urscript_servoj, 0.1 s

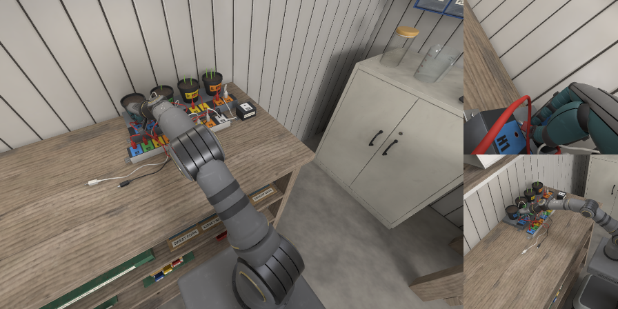R joints -14 46 -16 68 -95 -23 91, 726 118 65, 43 11 -90, 80 43 43, 0, tips 13 31 105, 14 47 106, 5 37 63. Torso joints 480. Base. Head -30 49. Camera 7 119 570, 57 -34 -75, -51 -86 0
servoj([-0.2440, 0.8103, -0.2757, 1.1810, -1.6502, -0.4006, 1.5798])
rq_move(255)
set_thumb([0.013, 0.031, 0.105])
set_index([0.014, 0.047, 0.106])
set_middle([0.005, 0.037, 0.063])
set_torso([0.480])
set_base([0.000, 0.000, 0.0000])
set_head([-0.5317, 0.8492])

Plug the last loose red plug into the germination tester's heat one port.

servoj([-0.2453, 0.8084, -0.2783, 1.1810, -1.6547, -0.4020, 1.5856])
set_thumb([0.014, 0.039, 0.102])
set_index([0.015, 0.038, 0.103])
set_middle([0.005, 0.037, 0.060])
set_base([0.000, 0.000, -0.0001])
